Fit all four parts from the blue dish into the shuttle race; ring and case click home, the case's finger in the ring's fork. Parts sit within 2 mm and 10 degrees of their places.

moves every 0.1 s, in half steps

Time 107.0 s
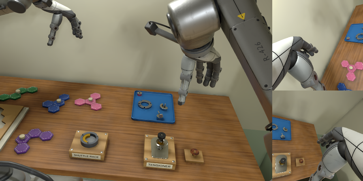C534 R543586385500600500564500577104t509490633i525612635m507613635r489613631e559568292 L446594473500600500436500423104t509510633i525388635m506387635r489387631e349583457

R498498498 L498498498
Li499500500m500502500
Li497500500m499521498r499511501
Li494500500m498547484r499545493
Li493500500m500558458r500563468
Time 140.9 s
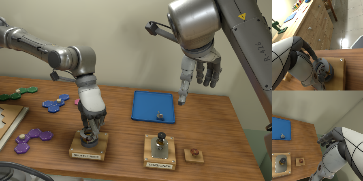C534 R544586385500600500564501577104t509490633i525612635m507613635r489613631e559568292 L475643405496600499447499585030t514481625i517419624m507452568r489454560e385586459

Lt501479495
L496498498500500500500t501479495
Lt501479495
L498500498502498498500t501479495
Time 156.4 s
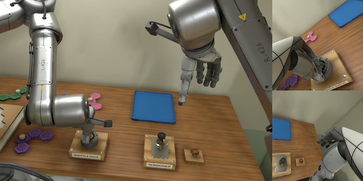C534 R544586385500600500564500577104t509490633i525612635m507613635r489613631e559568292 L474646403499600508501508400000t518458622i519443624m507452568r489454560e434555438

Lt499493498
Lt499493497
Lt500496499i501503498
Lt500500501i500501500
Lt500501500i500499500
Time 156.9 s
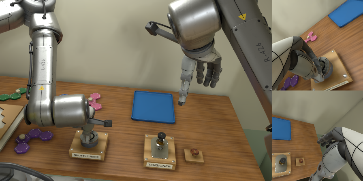C534 R544586385500600500564500577104t509490633i525612635m507613635r489613631e559568292 L474646403499600507501507400000t518459622i520443624m507452568r489454560e434555438

L498500500
Lt500501499i500499499
Lt500501500i500498500
Lt499505500i499494500m500500501r500500501
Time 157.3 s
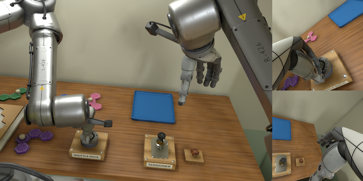C534 R544586385500600500564500577104t509490633i525612635m507613635r489613631e559569292 L474647403499600507502507400000t518460622i519442623m507452568r489454560e434555438

Lt499506500i499492500m500501506r500502505
Lt499504500i498491500r500503507
Lt500501500i499496500m500500507r500503507
L496496500t500498501i500500501m500500506r500501506
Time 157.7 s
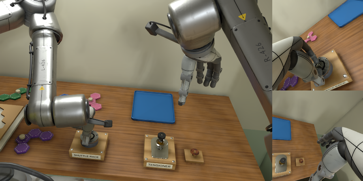C534 R544586385500600500564500577104t509490633i525612635m507613635r489613631e559568292 L474647403499600507502507400006t517465622i518433623m507453574r489457567e434555438

L496492500m500500506
L496484500494500500500t500499500
L496478498488500499500i500501500r500500501
L496480500486500497500
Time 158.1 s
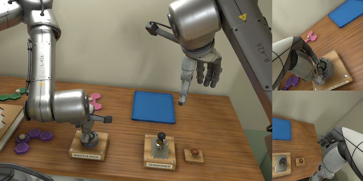C534 R544586385500600500564500577104t509490633i525612635m507613635r489613631e559568292 L474644403499600503501503400004t517464622i518434624m507453580r489457571e432553439

hold
hold
hold
Lt500499500i500502500
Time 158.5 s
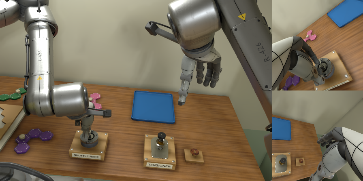C534 R544586385500600500564500577104t509490633i525612635m507613635r489613631e559569292 L474643403500600500501500400004t517464622i518434624m507453580r489457571e429553441

Lt501496500i501505500
Li501505500
Lt501495500i501506500
Lt501495500i500505500
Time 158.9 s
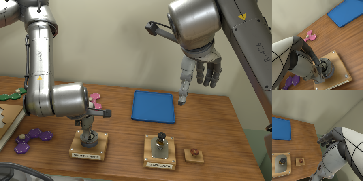C534 R544586385500600500564500577104t509490633i525612635m507613635r489613631e559568292 L474643403500600500502500400000t518460622i519440624m507453580r489457571e429553441

Li500505499
Lt500498500i500501499
L496502498t500497499i501504498
L496504500t500494498i501507497m500500497r500499497
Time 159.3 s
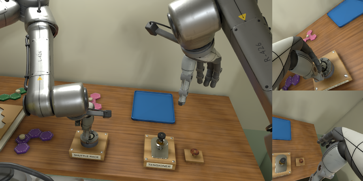C534 R544586385500600500564500577104t509490633i525612635m507613635r489613631e559568292 L474643403500600500502500400000t519456622i520443623m507453580r489457571e429553441

L498510502t501491496i502510495r500500497
L498516504t500496498i500504498m500500496r500500497
L498518504t500498499i500502499m500500497r500500497
L496520504t500497500i501504498m500500497r500500497
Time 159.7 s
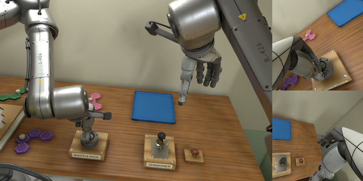C534 R543586385500600500564500577104t509490633i525612635m507613635r489613631e559568292 L474645403501600500501500400000t519455620i520444623m507453575r489456567e430555441

L496522506m500500497r500499498
L496522506t500496501
Li500504499m500500499
hold
hold
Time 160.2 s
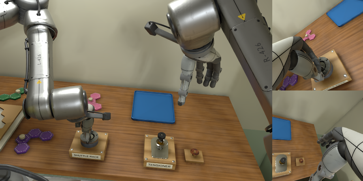C534 R543586385500600500564500577104t509490633i525612635m507613635r489613631e559569292 L474645403502600500501500400000t519456619i520445623m507453573r489456565e429555441

hold
L498500504t500496501m500500501
L496476504t499501502i500498500m499500502r500500501e496474498
L494442500t498512502i498487501m499501504r500501504e490450495
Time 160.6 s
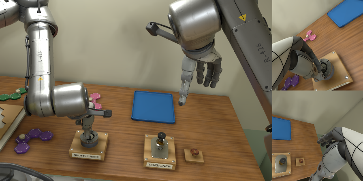C534 R544586386499600499564501577104t509490633i525612635m507613635r489613631e559569292 L474642404501600500501500400000t519456621i520443623m507453574r489456566e429553441

L491414489t497519501i498480500m500502505r500501506e485432493
L487406483m500501504
L485412481i499491500
L487432485m500498502
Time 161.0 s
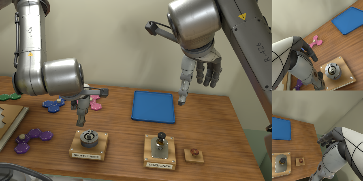C534 R543586385500600500564500577104t509490633i525612635m507613635r489613631e559568292 L472624401501600500501500400018t516474622i518424623m507454579r489457571e425539440

L491456491
L494478496m500499501
hold
hold
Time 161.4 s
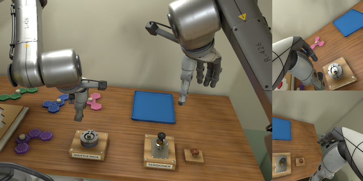C534 R544586385500600500564500577104t509490633i525612635m507613635r489613631e559568292 L471620400500600500501500400020t516474622i517424624m507453580r489456571e424535439

hold
hold
hold
hold
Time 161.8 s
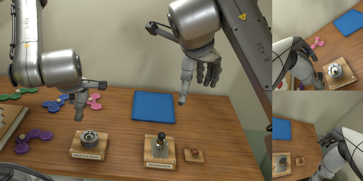C534 R544586385500600500564500577104t509490633i525612635m507613635r489613631e559568292 L471620400500600500502500400020t516474622i517424624m507453580r489456571e424535438

hold
hold
hold
hold
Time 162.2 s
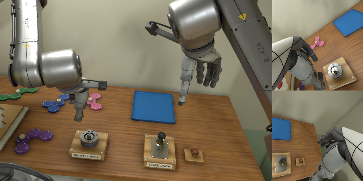C534 R544586385500600500564500577104t509490633i525612635m507613635r489613631e559568292 L471620400500600500502500400020t516474622i517424624m507453580r489456571e424535438

done
